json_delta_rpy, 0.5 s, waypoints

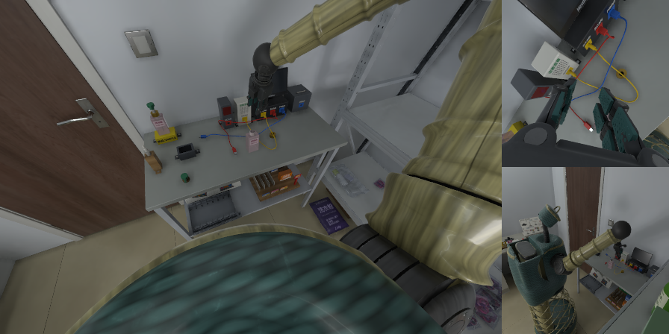R 743 -278 199, 40 -4 -91, -85 -38 -36, 42. Base. Head -20 52. Camera 121 -26 614, 58 -21 -79, -34 -94 0

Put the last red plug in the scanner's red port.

{"arm": {"position": {"x": -28.6, "y": 95.6, "z": -25.3}, "rotation": {"roll": -14.6, "pitch": 12.4, "yaw": 39.9}}, "base": {"forward": 0.1, "left": 0.0, "turn_left": 0.0}, "head": {"pan": 0.0, "tilt": -0.1}}
